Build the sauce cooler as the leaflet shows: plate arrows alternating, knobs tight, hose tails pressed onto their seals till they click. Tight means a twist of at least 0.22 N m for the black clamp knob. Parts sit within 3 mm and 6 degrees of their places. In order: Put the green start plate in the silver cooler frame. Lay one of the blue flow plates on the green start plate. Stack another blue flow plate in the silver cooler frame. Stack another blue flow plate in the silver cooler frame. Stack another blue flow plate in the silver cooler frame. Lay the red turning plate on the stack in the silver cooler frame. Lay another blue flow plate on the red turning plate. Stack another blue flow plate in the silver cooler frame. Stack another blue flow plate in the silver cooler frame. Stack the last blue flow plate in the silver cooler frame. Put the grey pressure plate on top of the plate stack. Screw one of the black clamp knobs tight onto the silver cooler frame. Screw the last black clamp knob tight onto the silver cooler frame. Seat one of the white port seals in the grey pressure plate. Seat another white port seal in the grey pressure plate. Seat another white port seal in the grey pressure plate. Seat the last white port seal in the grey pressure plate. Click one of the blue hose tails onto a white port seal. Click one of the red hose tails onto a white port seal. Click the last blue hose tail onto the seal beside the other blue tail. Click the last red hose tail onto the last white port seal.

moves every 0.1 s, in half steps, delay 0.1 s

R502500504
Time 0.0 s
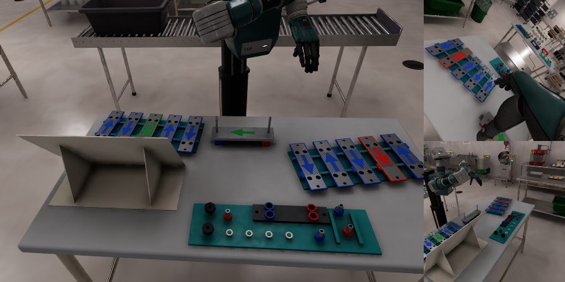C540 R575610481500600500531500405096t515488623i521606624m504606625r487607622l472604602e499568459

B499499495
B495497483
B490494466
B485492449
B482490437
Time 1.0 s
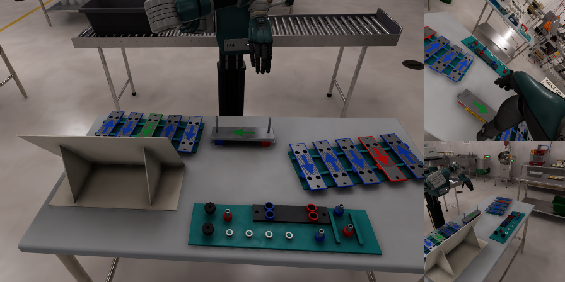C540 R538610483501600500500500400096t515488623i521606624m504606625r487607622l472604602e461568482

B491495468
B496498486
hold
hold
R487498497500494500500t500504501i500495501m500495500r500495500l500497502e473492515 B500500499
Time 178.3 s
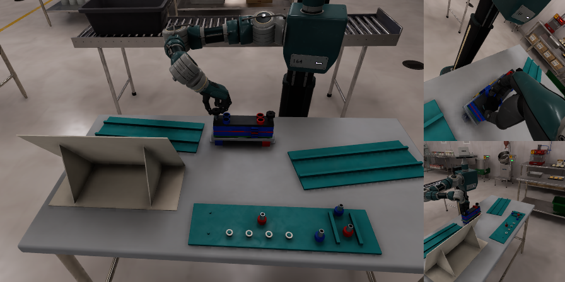C540 R499647466500600503595499532025t515526624i524566626m506566625r490543556l478541551e463608531

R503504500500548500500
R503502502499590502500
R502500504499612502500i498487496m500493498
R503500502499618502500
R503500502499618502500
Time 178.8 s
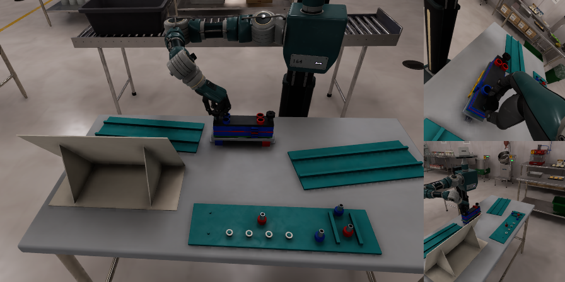C540 R499649465501600503598500480024t514526624i524566626m506565625r490543556l478541551e464602545

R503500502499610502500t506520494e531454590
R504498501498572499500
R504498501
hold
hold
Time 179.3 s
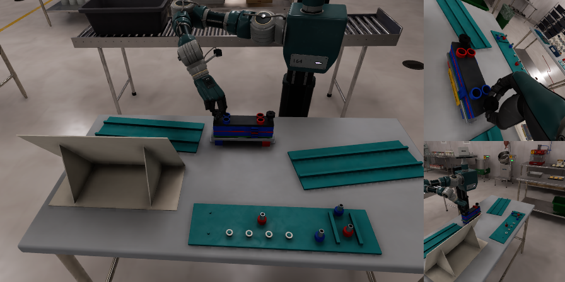C540 R499649465503600501559499420024t514526624i524566626m506565625r490543556l478541551e469593562

R506498502498500506500t504515496i498491497m500495498
R503498500495500509500t501505499i499497499m500498499
R486498489497500508500t500499500i500501500m500501500
R471498475t500499500i500501500m500502500
R496500469t499498500i500501500m500503500
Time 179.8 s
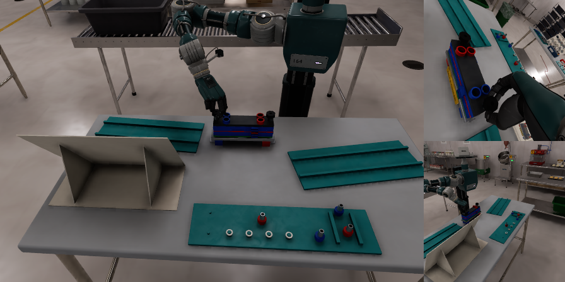C540 R498648465499600499560500420026t515525624i524567626m506565625r490543556l478541551e469593563

R538500481t499497500i500501500m500503500
R559500513t500493500i500508500m500508500r500498503l501499503
R552498544t503495500i500509500m500508500r500498506l500499503
R526498561t511499500r500498506l501498504
R491498554t511504500r500500503l501499504
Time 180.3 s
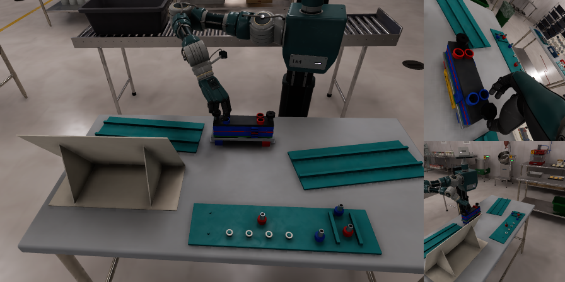C540 R502649464499600500560501420048t507511624i524574626m506574625r490541559l478541553e469594561

R454500523t503503500i499500500m500501500r500500502l501499504
R440500489t500503500r500500502l500500504
R454502459t498502500l500500502
R480502444m499491498r500500502l500500501
R520500452i499494499m500497499r500500502
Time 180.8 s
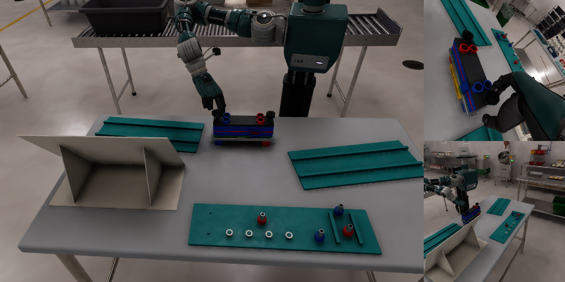C540 R495648467499600499560500420048t516517624i525581626m506579626r490540564l479539559e471591565

R553498475
R561498513i500500499m500501501
R551498542i500501500
R523498559t508507500
R488498551t507509501
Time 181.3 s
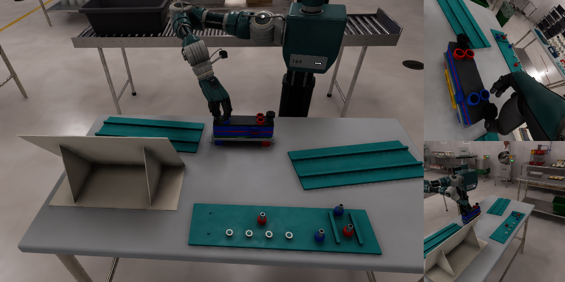C540 R503649464499600499560500420050t510511624i524576625m506576625r490540566l479539559e469594561

R454500523t502503500
R442500490t499500500
R454500459m499496499
R479502443m499491498
R517502452i499494500m500496499
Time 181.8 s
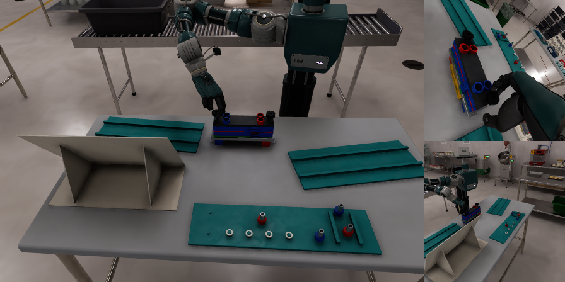C540 R495648467499600499560500420047t515518624i525581626m507579626r490540566l479539559e471591565

R553500475i500498500m500499500
R564498512m500501500
R552498544
R523498559t508507500m500501500e527470557
R488498551t507509500e529476561
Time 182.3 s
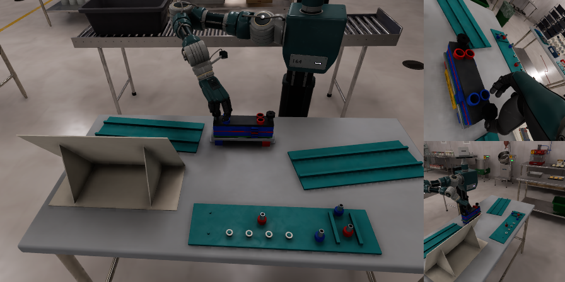C540 R503649464499600499560500420050t510511624i524576625m506576625r490540566l479539559e469593561

R454500523t502502500
R442500490t499500500
R454502459m499496500
R479502443m499491499
R517502452i498495500
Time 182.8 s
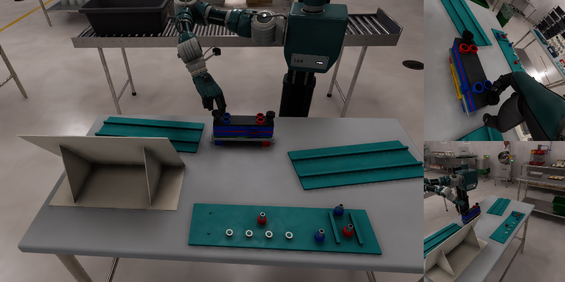C540 R495649467499600499560500420047t515518624i525581626m507579625r490540566l479539559e471592565

R553500475m500499500
R564498512m500501500
R551498542
R523498559t508507501
R488496551t507509500
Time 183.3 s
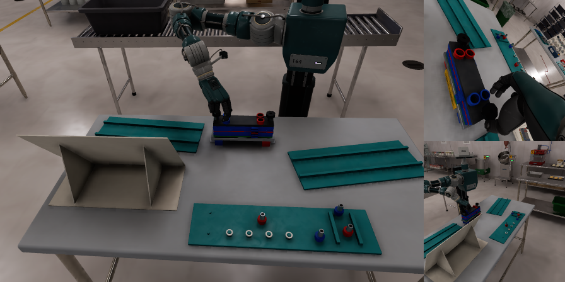C540 R503649464499600500560500420050t510511624i523576626m506576625r490540566l479539559e468594561

R454498523t502503500
R442500490t499500500
R454502459t499499500
R473502443m498491499
R491502460i499495499m499496500
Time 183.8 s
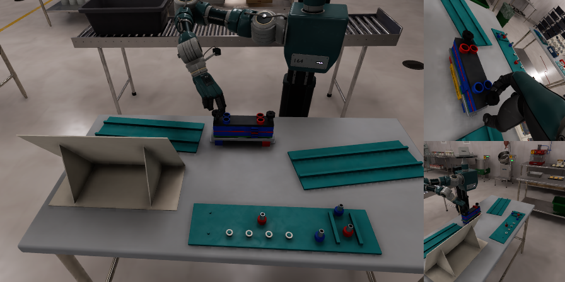C540 R495649467499600499560500420047t515518624i525581626m507579625r490540566l479539559e471591565

R504498482m500499500
Rm500501500
Ri500501500
Rm500501500
R502500501
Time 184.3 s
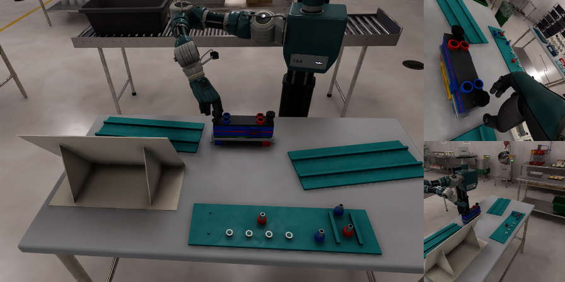C540 R494649462499600499559500420043t515518624i524576625m506576625r490540566l479539559e468594560

R515500497
R540500491
R556500500
R555500528
R536500551
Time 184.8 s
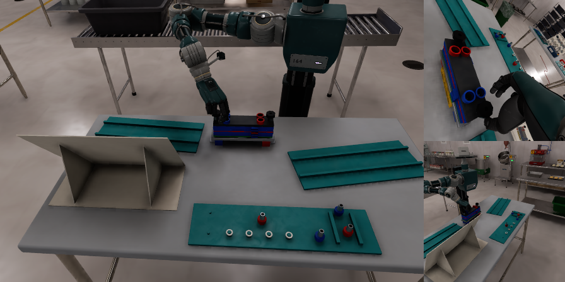C540 R500649461498600499559500420050t509511624i523576625m506576625r490540566l479539559e467595558

R507500559t508508500
R469498539
R444500507t501501500
R447500471t499500500m500499500
R465502447m499492499
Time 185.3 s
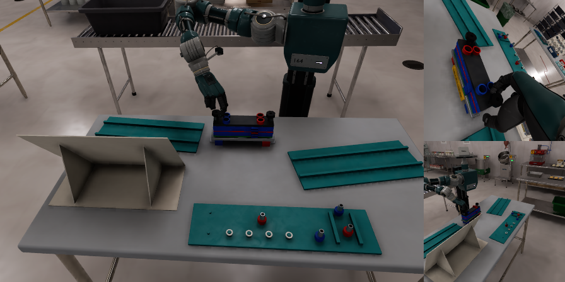C540 R497649469499600499560500420049t516518624i524579625m507584626r490540566l479539559e472590568

R496502446500502500500i499495500m500494499
R538500461i499496500m500499500
R561498494i500499500
R561496530
R538498552e521478544
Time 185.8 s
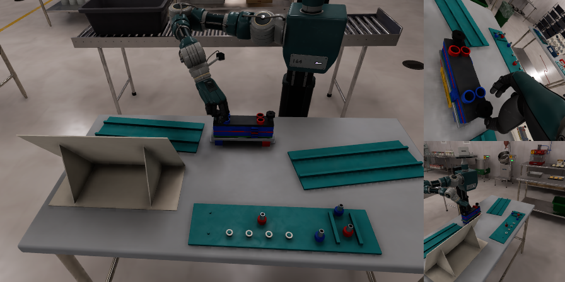C540 R500649461499600499559500419048t508512624i524576625m506576625r490540566l479539559e467595558

R507498559t509508501e529476561
R469498537e524480544
R444500507t501501500
R447502474t499499500
R467502448m499493499
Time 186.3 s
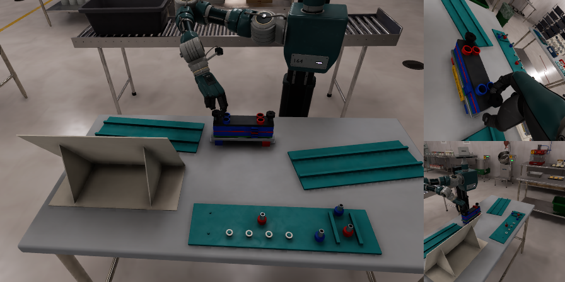C540 R497649469500600499559499420048t516518625i525579625m507583626r490540566l479539559e472590568

R496502446m500494499
R536500460i499496500m500499500
R559498493i500499500
R561498530
R538498555
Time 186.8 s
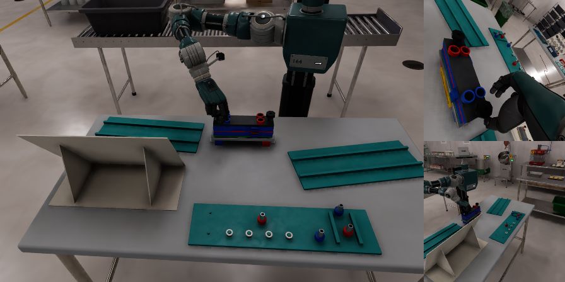C540 R500649461499600499559500419049t509512624i524576625m506576625r490540566l479539559e467596558

R507498559t508508500
R470500538
R444500507t501501500
R445500472
R465502447t499499500
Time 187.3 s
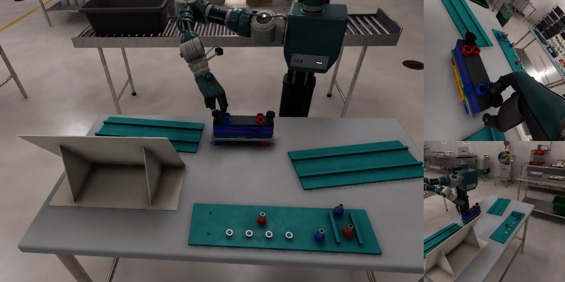C540 R497649469500600499560499420048t516518624i525579626m507583627r490540566l479539559e472590568

R496502446m500494499
R537500463i499496500m500499500
R561498494i500499500
R562498528
R538498552t504503500i500501500
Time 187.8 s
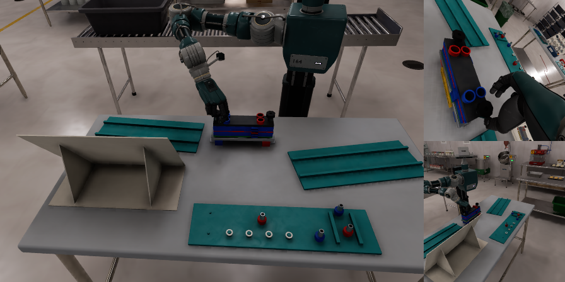C540 R500650461499600499559500419049t509512624i524576625m506576626r490540566l479539559e467595558

R506498558t508508500e529472561
R468498538
R444500507t501501500
R447502474
R467502448t499500500m499492498
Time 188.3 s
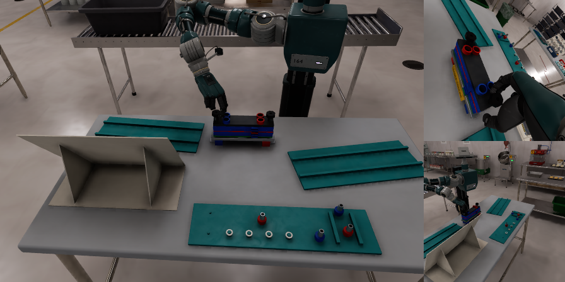C540 R497649469500600499560499420049t516518624i525579626m507584627r490540566l479539559e472590568

R484500449i498494499m499493498
R498500470m500499499
Ri500499500m500501500
hold
Rm500501501
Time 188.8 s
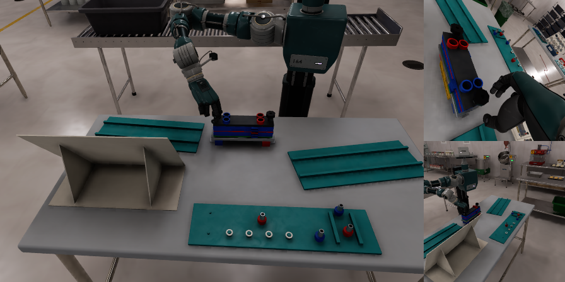C540 R493650461499600499559500419043t515518624i524576625m506576625r490540566l479539559e468595560

hold
R506498499
R529498495
R553496494500498500500
R560498514
R549498541
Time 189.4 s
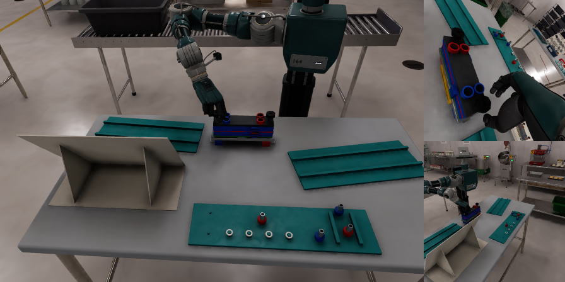C540 R498649461499600499560500420045t514516624i524576625m506577626r490540566l479539559e467596558

R523498559t507506501
R489498553t508508500
R454500523t502503500
R442502490t500501500
R455502457t499499500
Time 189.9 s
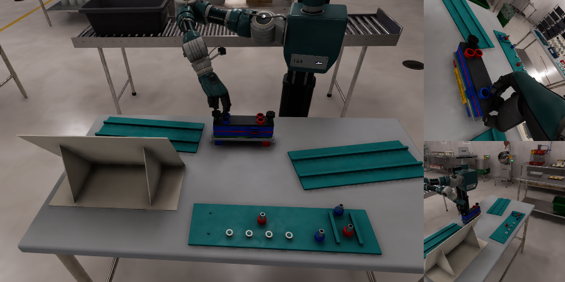C540 R500649471499600499560499420045t516518624i524576625m507581626r490540566l479539559e472590568

R479502443t499499500m499491498
R517500452i498494500m500496499
R551498477i499498500m500499500
R563496514m500501500
R551498542i500501500
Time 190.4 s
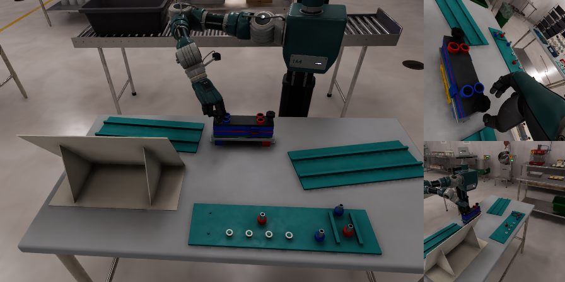C540 R498649460500600499560500420044t514517624i523576625m506575625r490540566l479539559e467595558

R524498557t507506500m500501500e525472555
R488498551t507508500e528476558
R453498521t502503500
R442502490t499500500
R457502458t499499500
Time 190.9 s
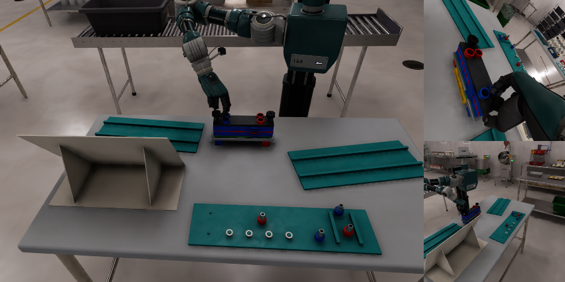C540 R500649470499600499560499420045t516518624i523576625m507581626r490540566l479539559e472591568

R479502443m499492499
R517502452i499494499
R551500477i500498500m500499500
R563496514m500501500
R551496542
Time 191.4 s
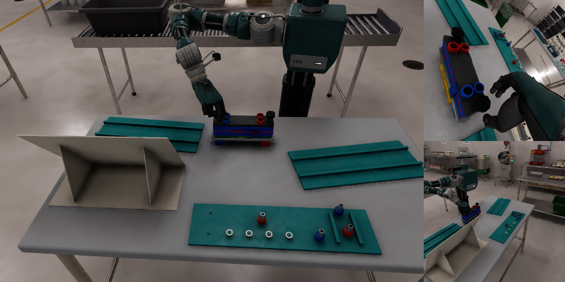C540 R498650460500600499560500420044t515517624i524576625m506575625r490540566l479539559e467596558

R523498559t507506500
R488498551t506508500
R454500523t501503500
R442500490t499500500
R457502458t499499500m500495499
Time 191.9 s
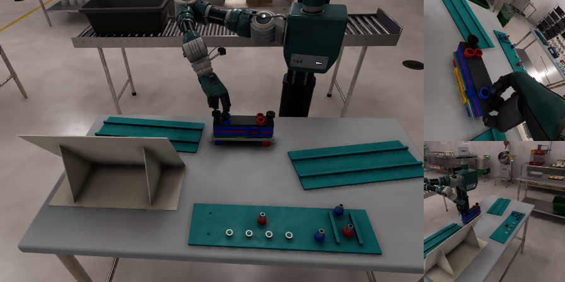C540 R500649470499600499560499420045t516518624i524576626m506581626r490540566l479539559e472590568

R479500443m499491499
R517500452i498494499m500497500
R551498474
R564498512i500500499m500501500
R552498544i500501500
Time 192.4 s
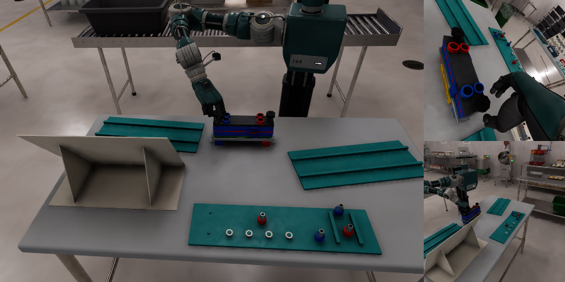C540 R498650460500600499560500420044t514517624i523575625m506575625r490540566l479539559e467596558

R523498559t507506501
R486498553t507509500e529474561
R454500523t502503500
R442500490
R455502457t499499500
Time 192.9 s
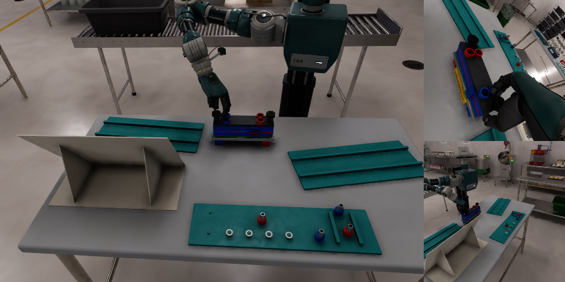C540 R500649471499600499560499420045t516518624i523576625m507581626r490540566l479539559e472591568

R475502445m499492499
R492502458i499494500
R502498484m500499500
Rm500501500
hold
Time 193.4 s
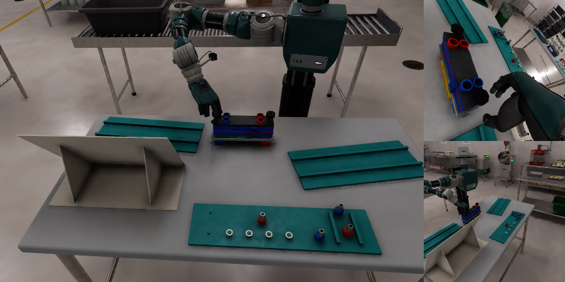C540 R493650461500600499560500420043t515518624i524576625m506576625r490540566l479539559e468595560

Ri500501500
hold
R517500495
R543500491
R560500501500500500500
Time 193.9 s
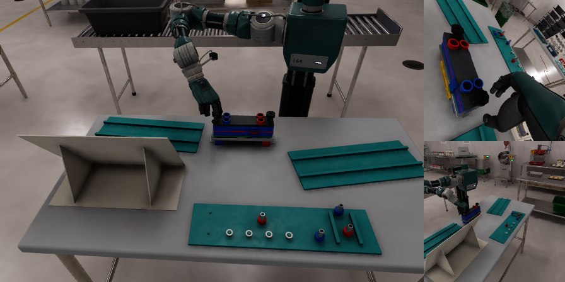C540 R494650461499600499560500420044t515517624i524576625m506577625r490540566l479539559e468595560

R557500527
R536500551t505504500
R506498561t509509500
R471498541t505507500
R444500507t501501500
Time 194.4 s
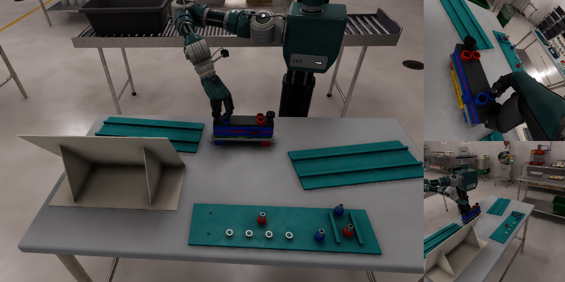C540 R503650468499600499560500420045t515516624i524577625m506577625r490540566l479539559e471592565

R445502472t499499500
R467502448m500493499
R499502446i499494500m500494499
R538500461m500499500
R561498494i500499500
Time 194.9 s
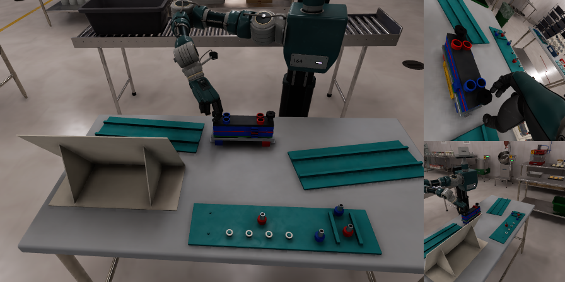C540 R494650462500600499560499420044t515517624i524577625m506576625r490540566l479539559e468594560

R561496530
R538498552
R506498558t509509501e528474558
R469498537t504506500
R444500507t501502500
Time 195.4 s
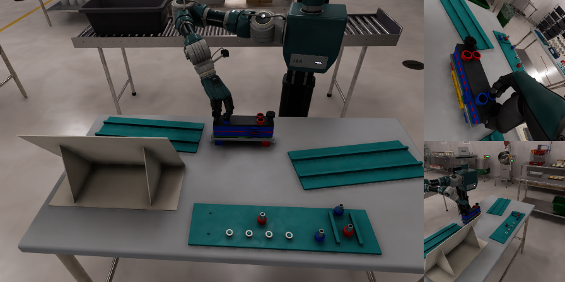C540 R503650468499600499560500420045t515516624i524576625m506576625r490540566l479539559e471592565

R447502474t499499500
R467502448m500493499
R498502448t499499500m500494499
R538500461m500499500
R561498494
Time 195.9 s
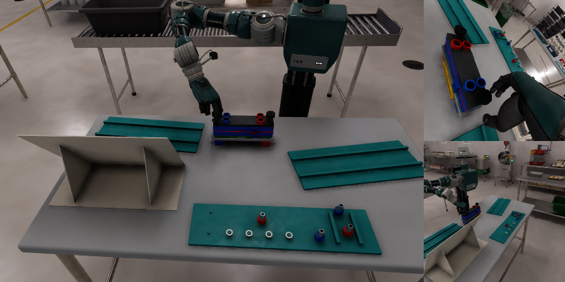C540 R494650462500600499560499420044t515517624i524577625m507576625r490540566l479539559e468595561

R559496529
R538498552t505504500
R509498560t511508501
R472498539t506506500
R444500507t501501500
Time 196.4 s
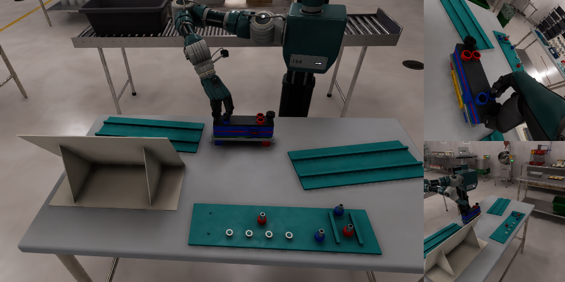C540 R503650468499600499560500420044t515517624i524576625m506576625r490540566l479539559e471592565

R445502472t499499500
R464502446
R482502448m499494499
R498500470m500499500
hold
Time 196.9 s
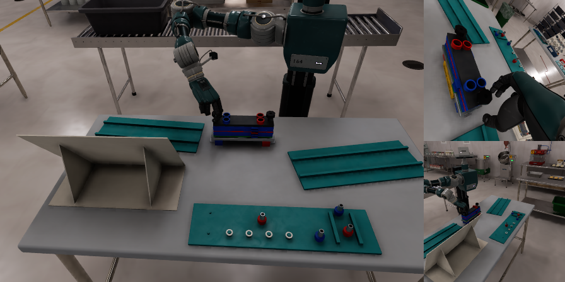C540 R493650462500600499560499420044t515517625i524577625m506576625r490540566l479539559e468594561

hold
hold
hold
R522498517
R541498529500494500500
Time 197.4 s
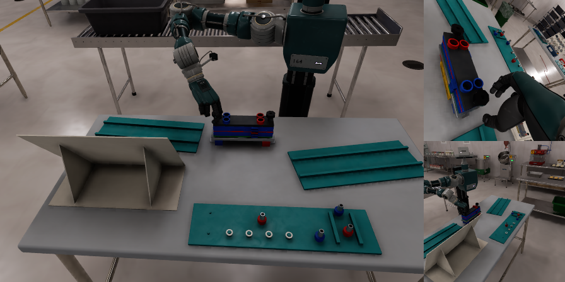C540 R493650461500600499560500420044t515517625i524576625m506576626r490540566l479539559e468595560

R535498527500458500500
R515500510501418498500
R501500498501394498500
R501500496501386498500
R504498498501384498500e477544393
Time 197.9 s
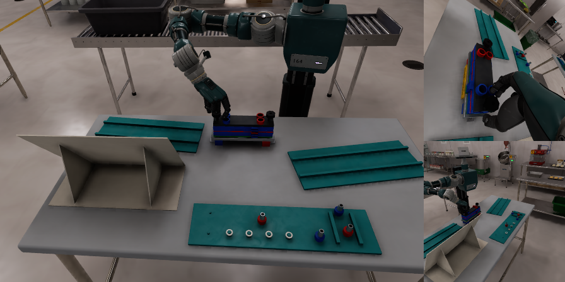C540 R499650466499600499590500456044t515517625i524576625m506576626r490540566l479539559e466598554

R504496501503384500500
R503496500502384501500
R503498500503388500500
R501498498503402500500
R500496500502418501500e505508438
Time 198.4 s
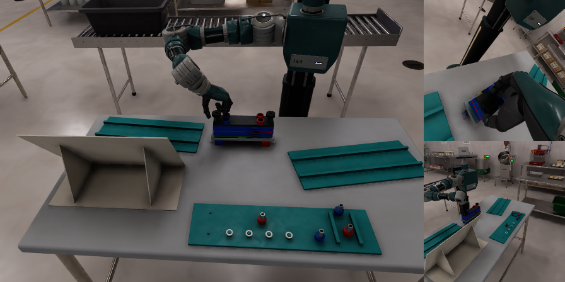C540 R499650465500600499585500552044t515517625i524576625m506576626r490540566l479539559e463608527

R502496501502428501500e504480450
R503498502502446501500e502468466
hold
R503500500500494500500
Rt500501500i500499500m500499500
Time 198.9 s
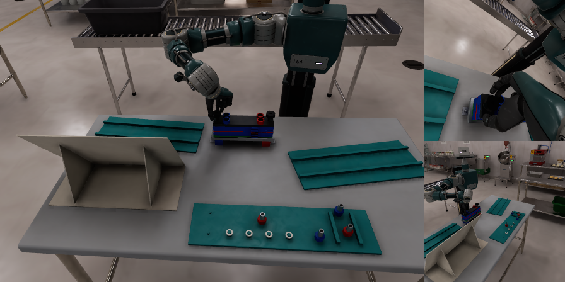C540 R499650465500600500546500589044t515517625i524576625m506576626r490540566l479539559e464605516

Rt500505500i500495500m500495500
Ri500495500
R503498502t500505500i500495500m500494500
Rt499505500i500495500m500494500
Rt499505500i500495500m500499500
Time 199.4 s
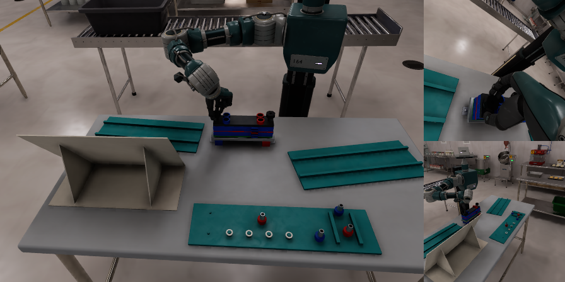C540 R499650465500600500546500589034t516522625i524571626m506571626r490540566l479539559e464606516

Rt500505500i500499500
Rt500505500
Rt501509498i499493499m500493498
Rt502523492i498485496m499485495r500500498l500500498
Rt504535484i497478493m499479491r500500497
